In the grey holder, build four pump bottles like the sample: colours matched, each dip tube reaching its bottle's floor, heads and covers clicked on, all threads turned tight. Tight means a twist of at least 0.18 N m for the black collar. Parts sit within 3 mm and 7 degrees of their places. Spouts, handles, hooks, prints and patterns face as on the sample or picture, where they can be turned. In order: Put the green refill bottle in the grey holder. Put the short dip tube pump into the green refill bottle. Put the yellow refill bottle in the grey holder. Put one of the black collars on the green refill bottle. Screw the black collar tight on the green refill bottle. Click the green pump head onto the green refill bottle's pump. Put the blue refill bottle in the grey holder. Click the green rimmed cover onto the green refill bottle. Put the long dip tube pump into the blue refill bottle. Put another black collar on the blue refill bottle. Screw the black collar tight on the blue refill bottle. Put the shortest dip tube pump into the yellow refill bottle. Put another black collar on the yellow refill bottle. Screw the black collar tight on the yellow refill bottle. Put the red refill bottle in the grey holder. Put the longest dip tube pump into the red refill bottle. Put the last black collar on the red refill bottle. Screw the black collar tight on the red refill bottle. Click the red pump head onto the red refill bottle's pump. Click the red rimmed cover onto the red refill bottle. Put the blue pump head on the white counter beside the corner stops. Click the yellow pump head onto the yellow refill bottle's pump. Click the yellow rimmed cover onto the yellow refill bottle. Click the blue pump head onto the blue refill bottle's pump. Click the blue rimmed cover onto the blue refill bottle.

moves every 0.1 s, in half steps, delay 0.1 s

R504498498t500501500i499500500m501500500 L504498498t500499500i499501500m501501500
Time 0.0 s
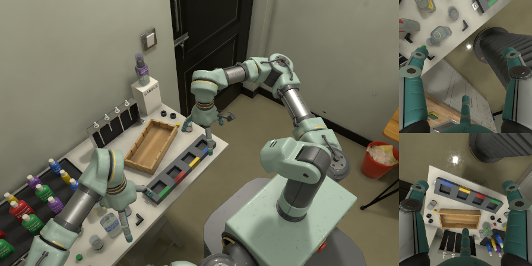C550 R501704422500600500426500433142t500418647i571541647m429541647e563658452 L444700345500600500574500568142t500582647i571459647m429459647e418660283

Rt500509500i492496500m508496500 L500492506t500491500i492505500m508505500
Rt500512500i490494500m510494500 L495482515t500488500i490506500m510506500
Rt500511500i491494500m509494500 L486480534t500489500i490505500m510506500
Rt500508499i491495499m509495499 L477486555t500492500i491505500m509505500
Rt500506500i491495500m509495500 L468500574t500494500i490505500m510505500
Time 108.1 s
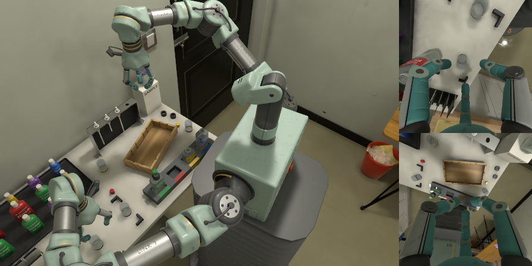C550 R444670451500600500573500568024t500480646i517510646m483510647e508625480 L408731345501600501597499524062t500539647i534481646m467481646e438661282

L494562492
L501538502
L503516503
hold
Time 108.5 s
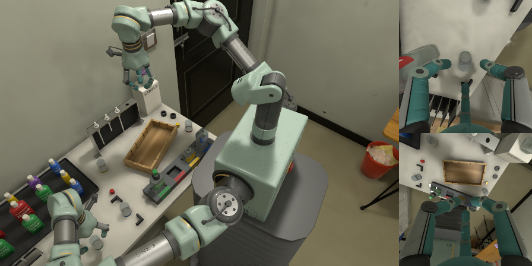C550 R444670452500600500573500568024t500480646i517510646m483510647e508625480 L405743342500600501598500522062t500539647i534481646m467481646e438666282

hold
hold
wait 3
L504496505
hold
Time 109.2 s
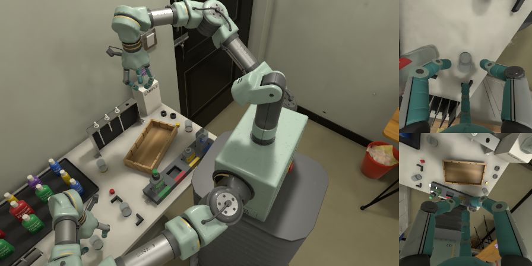C550 R444670452500600500573500568024t500480646i517510646m483510647e508625480 L405743342500600501598500522062t500539647i534481646m467481646e438666281

hold
hold
L504500500t500499500
L505514502498500501500t500495500i496502500m504502500
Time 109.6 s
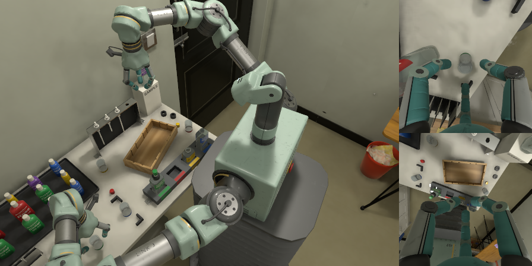C550 R444670452500600500573500568024t500480646i517510646m483510647e508625480 L405743342500600501598500522062t500539647i534481646m467481646e438666282

L505530502
L505542502t500495500i496502500m504503500
L503544501t500495500i496502500m504503500
L503540501t500495500i496502500m504502500
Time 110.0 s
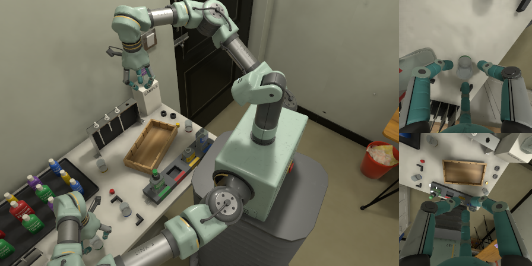C550 R444670452500600500573500568024t500480646i517510646m483510647e508625480 L405749343500600500598500522052t500534646i530482646m471483646e437668283

L504534500t500495500i496502500m504502500
L504520500500500500500t500495500i496502500m504502500
Lt500495500i496502500m504502500
Lt500495500i496502500m504502500
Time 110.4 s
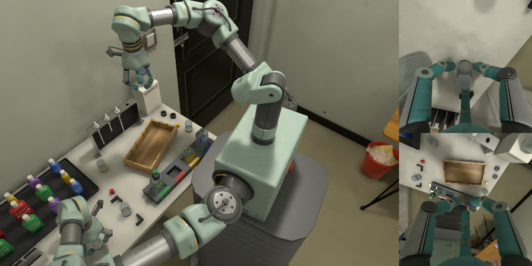C550 R444670452500600500573500568024t500480646i517510646m483510647e508625480 L405755343500600500598500522041t500527646i525485646m475485646e436670284

Lt500495500i496503500m504502500
Lt500495500i496503500m504502500
Lt500495500i496503500m504503500
Lt500498499i498501499m502502499
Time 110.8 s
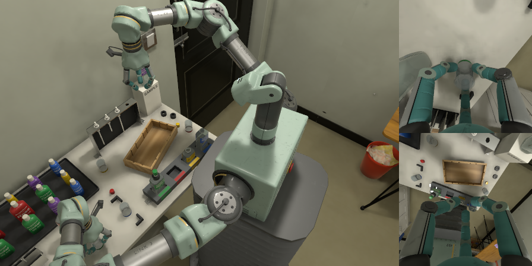C550 R444670452500600500573500568024t500480646i517510646m483510647e508625480 L405755343500600500598500522032t500522647i522487647m479487647e436670284

Lt500494497i492505496m508505496
Lt500489495i486508493m514509493
Lt500487494i484509492m516509492
hold
hold
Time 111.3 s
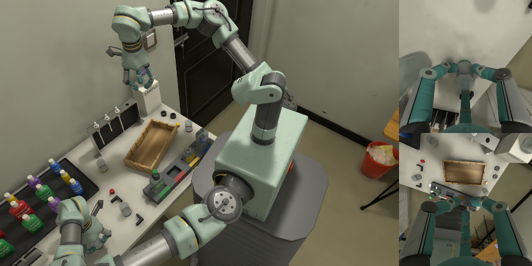C550 R444670452500600500573500568024t500480646i517510646m483510647e508625480 L405755343500600500598500522029t500521646i521488646m480488646e436670284

L503474501t500489495
L506452504
L518430518
L537422537
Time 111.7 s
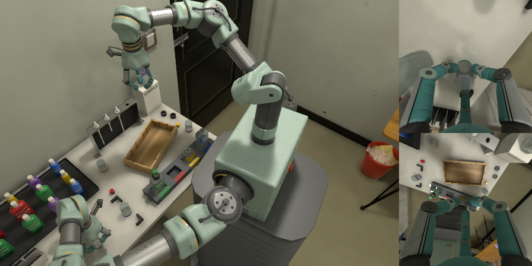C550 R444670452500600500573500568024t500480646i517510646m483510647e508625480 L405752343500600500598500522029t500520646i521488646m480488646e436669283

L557418559
L569420573
L578424583e475452556
L581428586
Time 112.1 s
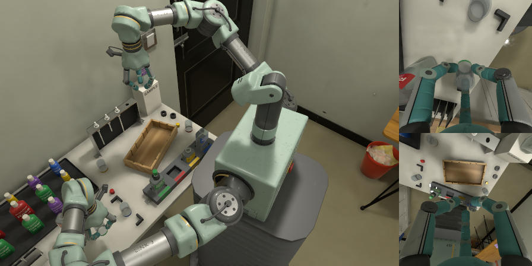C550 R444670451500600500573500568024t500480646i517510646m483510647e508625480 L413739351500600500598500522029t500520646i520488646m480488646e435664286

L584430588
L586434588
L587438590
L587440590
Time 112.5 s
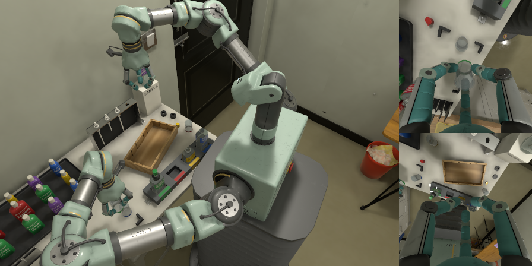C550 R444670452500600500573500568024t500480646i517510646m483510647e508625480 L427727366500600500598501522029t500520646i520488646m480488646e431655298

L588444591
L588446593
L587452590
L582460583
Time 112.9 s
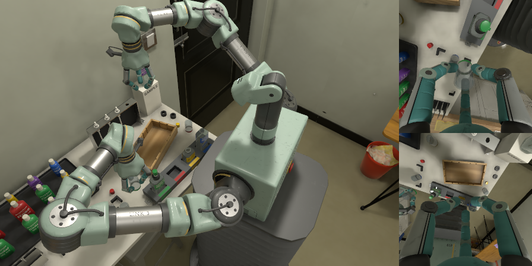C550 R444670452500600500573500568024t500480646i517510646m483510647e508625480 L442717382500600500598501522029t500520646i520488646m480488646e427647315

L567478568
L549498549
L526518526
L513528510
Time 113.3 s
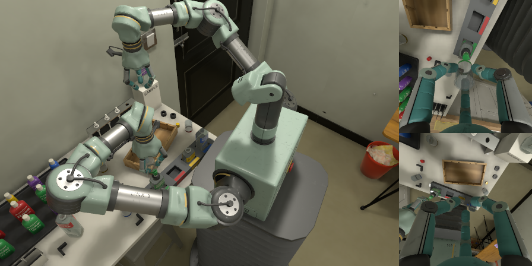C550 R444670452500600500573500568024t500480646i517510646m483510647e508625479 L455712395500600499598500522029t500520646i520488646m480488646e426643332

L504524500
hold
hold
hold
